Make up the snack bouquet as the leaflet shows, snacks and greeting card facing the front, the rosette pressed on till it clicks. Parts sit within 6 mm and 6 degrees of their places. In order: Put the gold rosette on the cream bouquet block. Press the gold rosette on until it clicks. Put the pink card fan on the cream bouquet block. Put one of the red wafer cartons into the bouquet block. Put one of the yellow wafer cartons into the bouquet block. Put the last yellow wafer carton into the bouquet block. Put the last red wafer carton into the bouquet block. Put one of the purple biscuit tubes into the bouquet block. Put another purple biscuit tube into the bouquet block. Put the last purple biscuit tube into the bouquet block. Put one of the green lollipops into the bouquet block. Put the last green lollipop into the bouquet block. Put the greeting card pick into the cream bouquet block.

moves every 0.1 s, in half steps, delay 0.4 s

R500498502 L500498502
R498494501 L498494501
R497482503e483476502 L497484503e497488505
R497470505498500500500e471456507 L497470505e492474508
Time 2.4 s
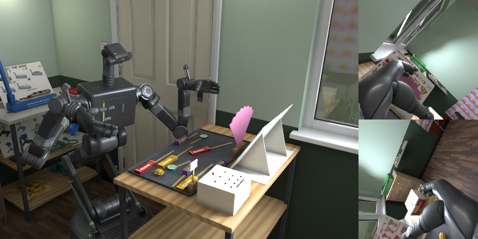C520 R435609550596504527523542412096t515488623i521606624m504606625r487607622l472604602e343663575 L538611675510503401401513491096t515512623i521394624m504394625r487393622l472396602e503692725

R494456507e468442510 L497458505499500498500e485464509
R495452505e475438510 L495452505e488456507
R498444501e482434508 L498446501e494448507
R500442500e486432507 L500442502e499444506
R500448500e487440509 L500450500e493450502
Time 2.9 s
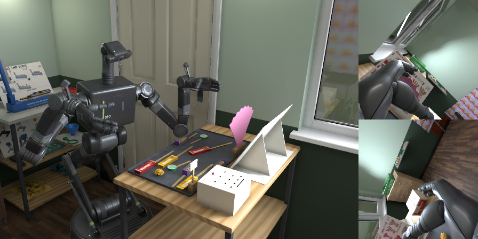C520 R434605551596504527523541412096t515488623i521606624m504606625r487607622l472604602e340659576 L538607676510503401401514491096t515512623i521394624m504394625r487393622l472396602e503689726

R500456500e487446509 L500456502e489456501
R500456502e489450510 L500456500e489456501
R500456502e492448508 L500454500e491454502
R500456500e492450508 L500456500e489456501
R500456500e492450508 L500458502e489456501
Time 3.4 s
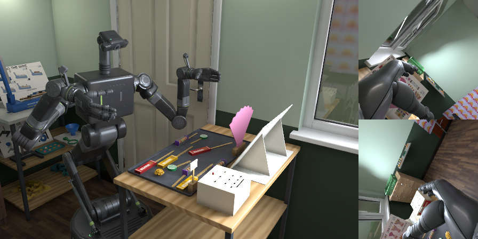C520 R434591551596504527523541412096t515488623i521606624m504606625r487607622l472604602e336642578 L537594676510503401401514491096t515512623i521394624m504394625r487393622l472396602e501676728

R500456500e492450506 L500456500e491456502
R500458500e492450506 L500458500e491456502
R500460500e492452506 L500458500e491458502
R500458500e492452506 L500458500e494456500
R500456500e495450505 L500456500e494456500
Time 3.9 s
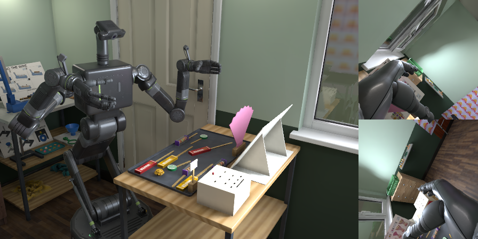C520 R434580551596504527523541412096t515488623i521606624m504606625r487607622l472604602e334629580 L537583676510503401401514490096t515512623i521394624m504394625r487393622l472396602e499665728

R500458500e495450505 L502458500e494456500
R500458500e493452504 L502458500e494456500
R500456498e493450502 L500458500501500502500e498456501
R500460498502500500500e493450502 L500460500e496458501
R500464500e491452504 L500462500e492462500
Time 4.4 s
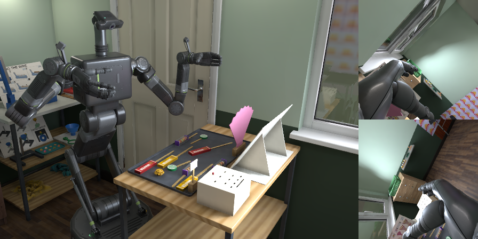C520 R434570551596504527523541412096t515488623i521606624m504606625r487607622l472604602e332616581 L537572676510503401401514490096t515512623i521394624m504394625r487393622l472396602e497654728

R500472500e488460505 L500472500e484470500
R500482502e491472504 L500482500e489482501
R500492502e496486501
Re498498500
hold
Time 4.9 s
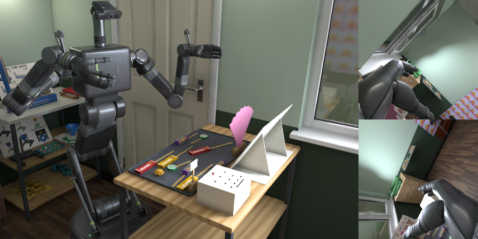C520 R434560550596504527523542412096t515488623i521606624m504606625r487607622l472604602e330604582 L538563675510504401401513491096t515512623i521394624m504394625r487393622l472396602e495643728

hold
hold
hold
Ri499500500m500496500
Ri497500500m500476497r500484501l500495502
Ri496500500m501450480r500456492l502471507
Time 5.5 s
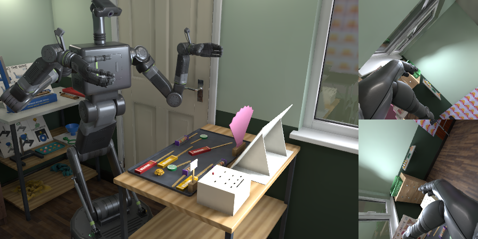C520 R434559550596504527523542412096t515488623i521606624m504606625r487607622l472604602e329600583 L538561675510504401401513491096t515512623i521394624m504394625r487393622l472396602e494641729

Ri495500500m502446456r502438465l506442491
Rm502467457r503453448l507442463
Rm501488474r502480458l505468455
Rr501497481l501493468
Rm500499495l500500490
Rr500500498l501500498
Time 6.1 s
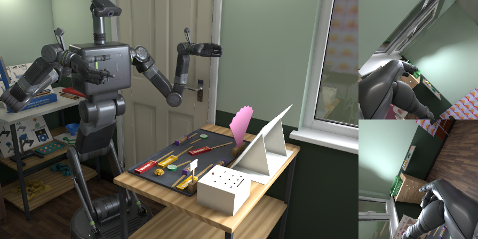C520 R434559550596504527523542412074t515488623i516605624m505549593r489549600l475556603e329600583 L538561675510504401401513491096t515512623i521394624m504394625r487393622l472396602e494641729

Rr500500498l501500498
Rt500503501i500492502r500501497l500501497 L500500502
Rt500508502i500486502 L498512500502502499500
Rt500511501i500484501 L499528496504506499500
Rt500512501i500488500 L497552489511512499500
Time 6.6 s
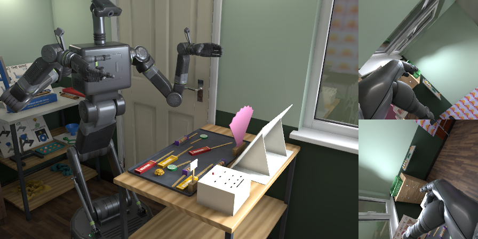C520 R434559550596504527523542412072t515488623i515605624m506544575r490540569l479538562e329600583 L538561675510504401401513491096t515512623i521394624m504394625r487393622l472396602e494641729

Rt500510500i500491500 L496574484515516498500
Rt500510500i500495500 L490592481517518498500
Rt500502500i500497500 L487602478519518499500
Rt500515499i501483498m500500498r500500498l500500498 L479604478519518497500
Rt500501500i500499500m500499500r500500499l501500500 L472606478521518497500
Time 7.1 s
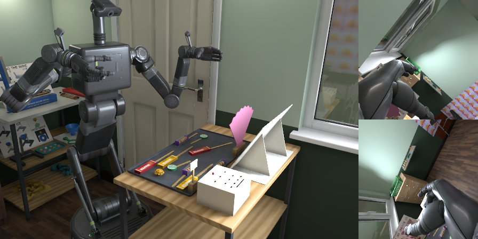C520 R434559550596504527523542412050t515501625i515587625m506544574r490540566l479539560e329600583 L537569673504509400401515497096t515512623i521394624m504394625r487393622l472396602e490644731

Rt500502499i500504500l500500501 L466604479521514497500
Rt500499500i500508501m500500501r500500501l500500501 L462602480521512497500
Rt499500500i500503500 L458600479522512495500
L457600481521510497500e435516520
Rt500499500 L457600481523508498500
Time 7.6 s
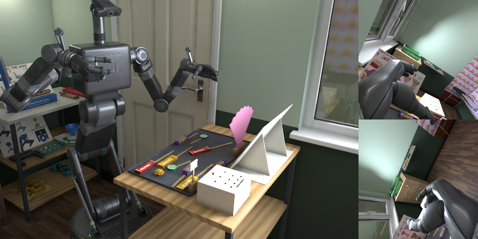C520 R434559550596504527523542412033t515512625i515577625m506543574r490540565l479539559e329600583 L532596668489526404402516515096t515512623i521394624m504394625r487393622l472396602e475653739

L454600480523506498500
L452598479524506496500
L449598481526504496500e451496539
L447596482526504496500e457494540
L444592484526504496500e463492540
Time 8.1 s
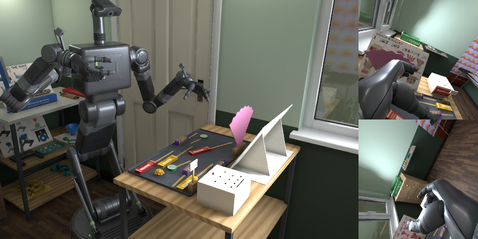C520 R434559551596504527523542412037t515511625i515582625m506544574r490540566l479539560e329600583 L521623663483544412405515526096t515512623i521394624m504394625r487393622l472396602e458657746

L446586486524504496500e467492531
R502498500 L452574488522504495500e468494521
L461556490515502498500e480494515
L475534494511502499500e497494518
L488516499e506494516
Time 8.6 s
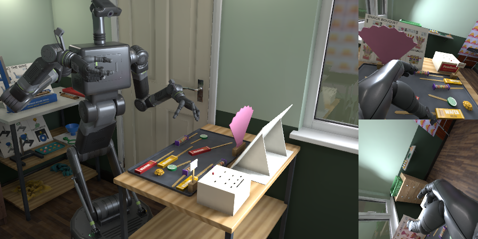C520 R434559551596504527523542412038t515511625i515582625m506544574r490540566l479539560e329600583 L507648659481563424406512533096t515512623i521394624m504394625r487393622l472396602e445657754

Le504498507
hold
hold
hold
hold
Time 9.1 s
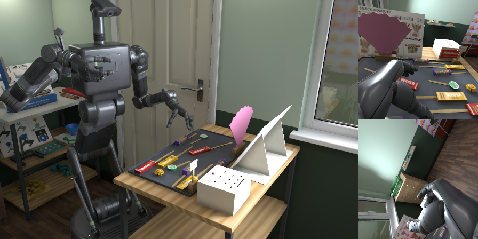C520 R434559550596504527523542412038t515511625i515582625m506544574r490540566l479539560e329600583 L499659657482571432407510536096t515512623i521394624m504394625r487393622l472396602e442655759

hold
R503498503
hold
hold
R502498500
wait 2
R504498501
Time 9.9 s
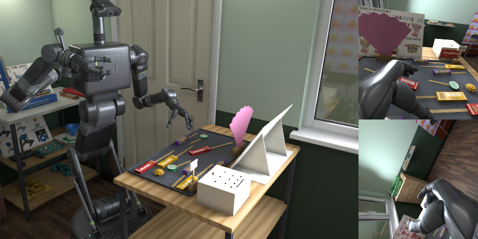C520 R434559551596504527523542412038t515511625i515582625m506544574r490540566l479539560e329600582 L499659657481571432407510536096t515512623i521394624m504394625r487393622l472396602e442655759

R507498504505500497500
R514498510512498493500e502502500
R521496516520494487500e504506501
R530494520530492479500e508508500
R537494524540490473500e515514500 L502500500
R541494527551488470500e516516500
R542492529562486466500e518518501
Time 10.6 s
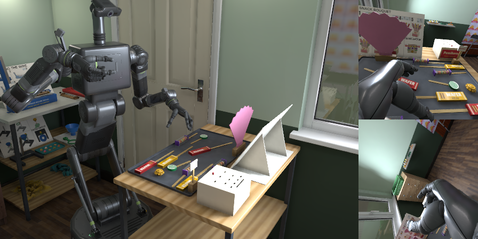C520 R436558552596499528525546415038t515511625i515582625m506544574r490540566l479539560e330600582 L499659657482571432407510536096t515512623i521394624m504394625r487393622l472396602e442655759

R544492528573484465500e520520501
R545492526582482463500e524524502
R543494519592480462500e526526503
R542498513605480461500e528530505
R541508502615478461500e529532507
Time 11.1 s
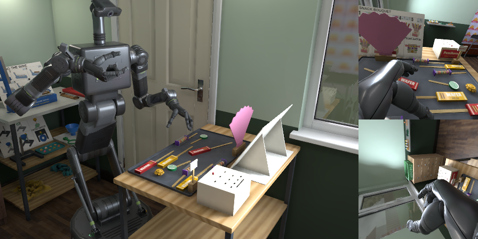C520 R445555558588462529548567444038t515511625i515582625m506544574r490540566l479539560e333604582 L499659657481571432407510536096t515512623i521394624m504394625r487393622l472396602e442655759

R541518494622476461500e530534510
R539532485627476462500e532536512
R540550481635474464500e530538514
R541566477639476464500
R543588476643478465500
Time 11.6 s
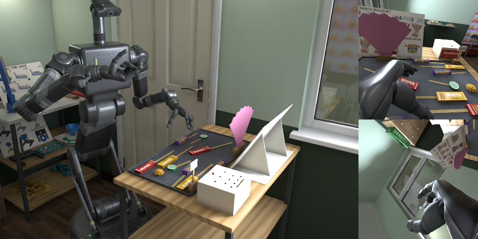C520 R455554559565425488576562519038t515510625i515582625m506544574r490540566l479539560e340610583 L499659657482571432407510536096t515512623i521394624m504394625r487393622l472396602e442655759

R544604480643480466500e534538519
R542620488640484468500e530536520
R540632498640490468500e530532520
R538642512638496469500e529532522
R535650525633502472500e529532524
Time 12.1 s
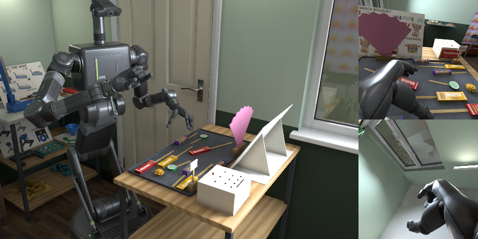C520 R465572551554465423573475563038t515510625i515582625m506544574r490540566l479539560e348619586 L499659657481571432407510536096t515512623i521394624m504394625r487393622l472396602e442655759

R528650536624510476500e527530523
R521650547618516481500e527528525
R513642555611522485500e525526525
R506632564602524489500e523524522
R499624568590528494500e519522521
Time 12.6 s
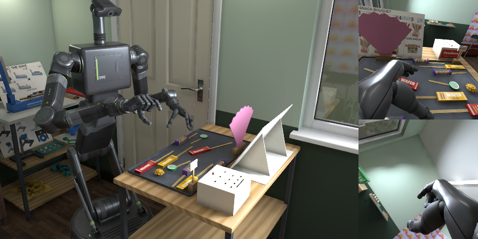C520 R475611553560544433553416492038t515510625i515582625m506544574r490540566l479539560e356628592 L500659657481571432407510536096t515512623i521394624m504394625r487393622l472396602e442655759

R495608569577528497500e518518519
R489594565568528501500e516514519
R487580559557526504500e514514516
R487564552546522506500e513510514
R489552545536518505500e512510511
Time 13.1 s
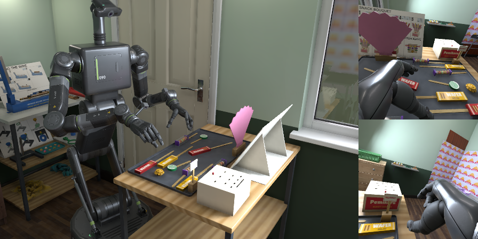C520 R477647571558579479534454418038t515510625i515582625m506544574r490540566l479539560e362635598 L500659657481571432407510536096t515512623i521394624m504394625r487393622l472396602e442655759

R490538532526516505500e508506508 L500498500
R492526523517510504500e507504506
R495512513510504502500e503500503
hold
hold
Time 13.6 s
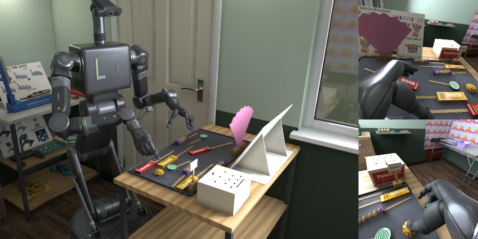C520 R474665585555583503515494401038t515510625i515582625m506544574r490540566l479539560e365639603 L500659657481571432407510536096t515512623i521394624m504394625r487393622l472396602e442655759

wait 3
R499498498
hold
R499498498
hold
hold
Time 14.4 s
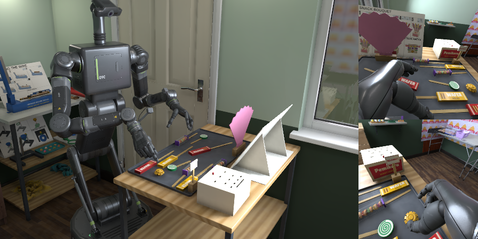C520 R473668588554584507512500401038t515510625i515582625m506544574r490540566l479539560e366639603 L500659657481571432407510536096t515512623i521394624m504394625r487393622l472396602e442655759

R498508500
R498520500
R500534500500502500500
R500540500
R500538500
R498528500
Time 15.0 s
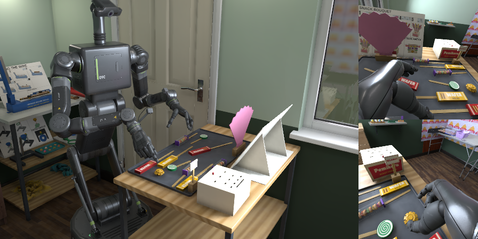C520 R473669588554584507512500401038t515510625i515582625m506544574r490540566l479539560e366639603 L500659657481571432407510536096t515512623i521394624m504394625r487393622l472396602e442655759

R498514500
R498506500
hold
hold
hold
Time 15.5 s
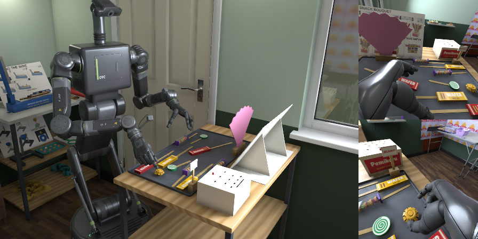C520 R473678588554584506511500401038t515510625i515582625m506544574r490540566l479539560e365642606 L500659657481571432407510536096t515512623i521394624m504394625r487393622l472396602e442655759

R504506501
R508514500
R512528501e513502505
R516538502e516504508
R516542502
R514538502
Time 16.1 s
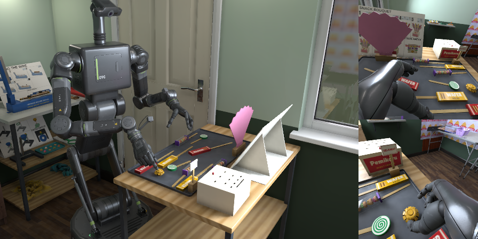C520 R474679588554584506511500401038t515510625i515582625m506544574r490540566l479539560e365642607 L500659657481571432407510536096t515512623i521394624m504394625r487393622l472396602e442655759

R510524502
R504514501
hold
hold
R500498498
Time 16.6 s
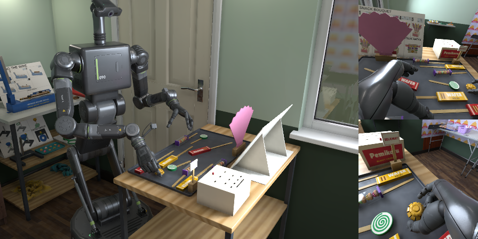C520 R477688588554584506511500401038t515510625i515582625m506544574r490540566l479539560e369644609 L500659657481571432407510536096t515512623i521394624m504394625r487393622l472396602e442655759

Rt500505500i500495500
hold
Ri500495500
Rt500504500i500495500
Rt500504500i500495500
Rt500504500i500495500
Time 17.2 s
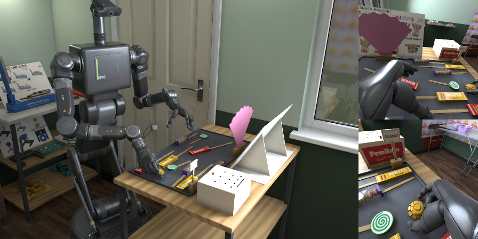C520 R478689588554584506511500401034t515513625i515580625m506544574r490540566l479539560e370644610 L500659657481570432407510536096t515512623i521394624m504394625r487393622l472396602e442655759

Rt500504500i500495500
Rt500501500i500499500
Rt500505499i500495499m500500499r500500499l500500499
Rt501508498i501492498m500500497r500500497l501500497
R498498500
R498492500t500508499i500492499m500500497r500500497l501501497
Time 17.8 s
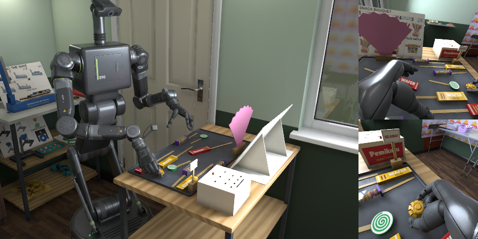C520 R478689588554584506511500401025t515518625i515573626m506544574r490540566l479539560e370644610 L500659657481571432407510536096t515512623i521394624m504394625r487393622l472396602e442655759

R500482500m500500497r500500497l501500497
R500468498m500500497r500500497l500500498
R500456498m500500497r500500497l500500498
R498448500e501486482
R500452500m500500497r500501498l500501498
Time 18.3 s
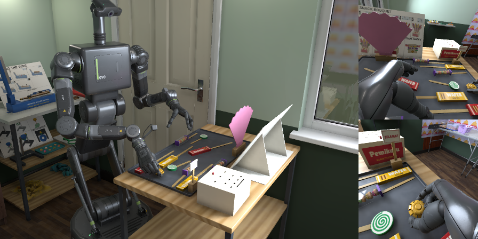C520 R478689588554584506511500401024t515519624i515572625m506544571r490540563l479539557e370644610 L500659657481571432407510536096t515512623i521394624m504394625r487393622l472396602e442655759

R500462500
R500478500
R498488500m500501498r499501498l500501499
hold
hold
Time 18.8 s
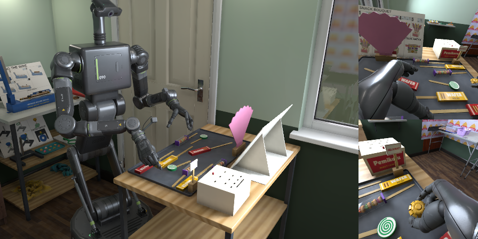C520 R478678588554584506511500401024t515519624i515572625m506544567r491540559l479540553e370642607 L500659657481570432407510536096t515512623i521394624m504394625r487393622l472396602e442655759

hold
B500499502
R500500500 B500498508
B501496517
B501494527
B501491536
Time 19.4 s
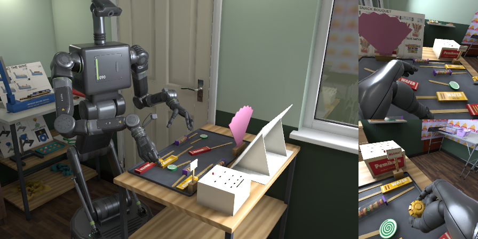C520 R478676588554584506511500401024t515519624i514572625m506545564r490542557l478541552e370641606 L500659657481571432407510536096t515512623i521394624m504394625r487393622l472396602e442655759

B501489544
B502487551
B503485558
B503483564
B503482570
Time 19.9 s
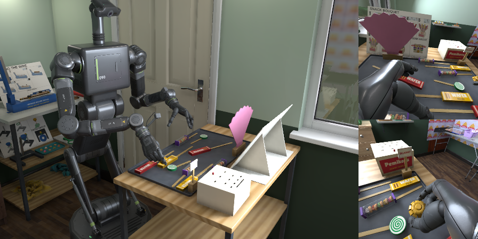C520 R484676593553584510519500402024t515519624i514572625m506545564r490542557l478541552e375641603 L501659664487570430405510529096t515512623i521394624m504394625r487393622l472396602e435655760

B503481575
B504481578
B504480582
Rt499508499i502492498r500501500 B504479584
B504479584
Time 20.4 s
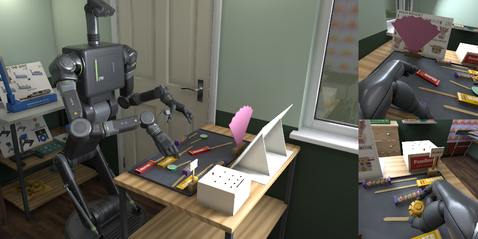C520 R499676609550584522540500408024t515519624i514572625m506545564r490542557l478541552e391641594 L500659681502570429401510507096t515512623i521394624m504394625r487393622l472396602e415655761

B504480582
B504480581
B503480579
B503481575
B503482571
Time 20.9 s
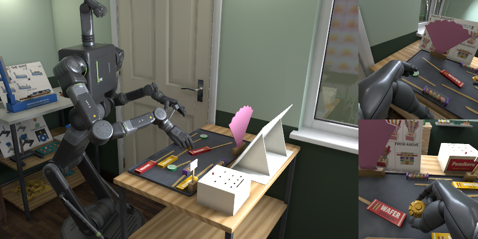C520 R514676634541584536565500424024t514519624i515571625m506545564r490542557l478541552e415641588 L493659704523570433403510477096t515512623i521394624m504394625r487393622l472396602e388655755

B503484564
B503485559
B502487552
Rt501509499i500493499 B502489544
B501492535
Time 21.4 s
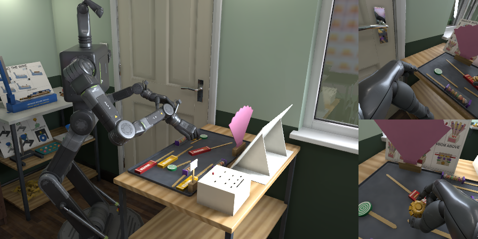C520 R520676662530584546584500446024t514519624i516571625m506545564r490542557l478541552e438641590 L480659722541570442414510451096t515512623i521394624m504394625r487393622l472396602e365655742

B501494526
B500496517
hold
hold
Rt502508499i501492499
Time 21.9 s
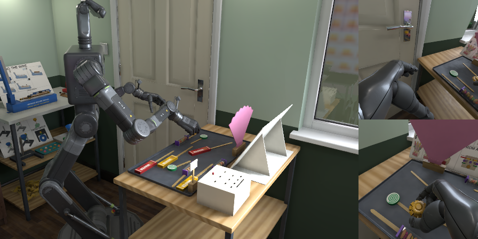C520 R520676680521584550593500462024t514519624i515572625m506545564r490542557l478541552e452641594 L470659732551571451424510436096t515512623i521394624m504394625r487393622l472396602e353655730

hold
hold
R502496486500504500500
R504490470500508500500
R506484444500512502500
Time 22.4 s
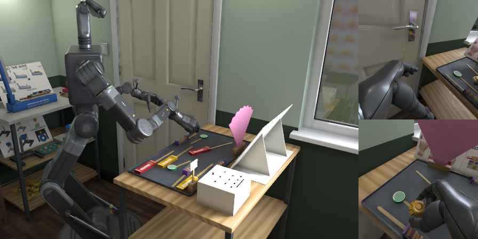C520 R520676683519584551594500465024t514520624i515572625m506545564r490542557l478541552e455641595 L468659734553570452426510433096t515512623i521394624m504394625r487393622l472396602e351655728

R509478424500518502500
R512474406500522502500e494490443
R514470398500524502500e493486438
R513470392498526501500e491484438
R513472392498526501500e489484439
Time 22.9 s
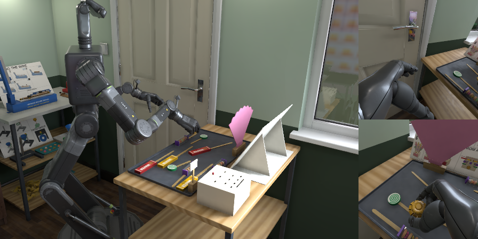C520 R520674677521584550592500460024t515519624i515572625m506545564r490542557l478541552e454641591 L468659734553570452426510434096t515512623i521394624m504394625r487393622l472396602e351655728

R513472392498526501500e488482441
R515474394499524504500e488480443
R515474392499524504500e486478443
R515474392499524504500t499508499e485476445
R515474392500524502500e485472445
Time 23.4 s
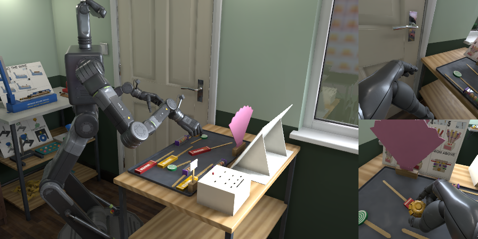C520 R524667651530585543581501442024t515519624i515572625m506545564r490542557l478541552e451638576 L468659734553570452426510434096t515512623i521394624m504394625r487393622l472396602e351655728

R517476393498522501500e485470447
R517476393498522501500e484468448
R515476392499522504500e484466450
R515478394500522502500e481466452
R518480391498522501500e481464454
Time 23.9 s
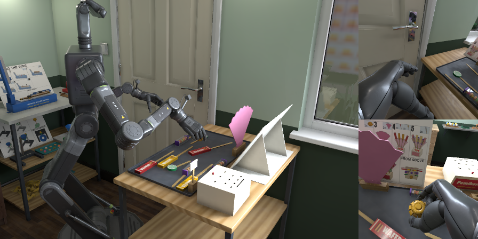C520 R527661623537586536567502426024t514519624i515572625m506545564r490542557l478541552e447632561 L468659733553571452426510434096t515512623i521394624m504394625r487393622l472396602e351655728

R516482390498522501500
R515486392500522502500
R513492394500522500500
R511496391498522500500
R509500393499522498500e477468467
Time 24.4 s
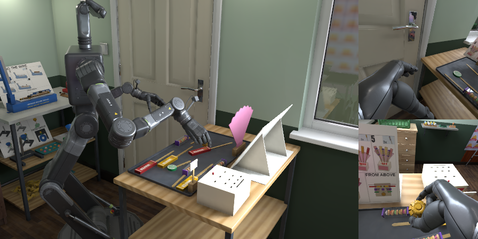C520 R531655595542587528552503414024t514519624i515572625m506545564r490542557l478541552e443623549 L468659733553571452426510434096t515512623i521394624m504394625r487393622l472396602e351655728

R507506392499524498500e479468470
R506514404500520498500t502508499
R504520419500518498500
R502526445500512500500
R501526471498508500500
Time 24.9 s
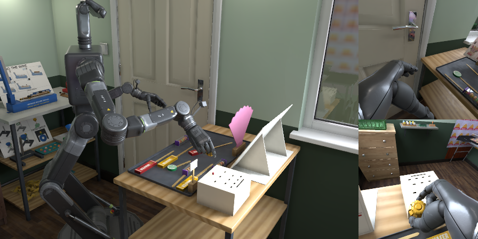C520 R534654567546587519534502406024t514519624i515572625m506545564r490542557l478541552e437616540 L468659733553571452426510434096t515512623i521394624m504394625r487393622l472396602e351655728

R501522490
R500516498
hold
hold
hold
